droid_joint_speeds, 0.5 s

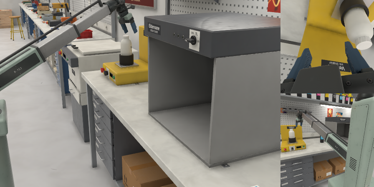R joints -18 114 239 239 0 -90 168, 986 301 354, 40 12 -91, -48 87 -9, 74. Camera 219 -1787 662, 35 88 -32, 93 -37 -1

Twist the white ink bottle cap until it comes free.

[-0.17, -0.07, 0.103, 0.103, 0.00, -0.55, 0.07, 0.26]
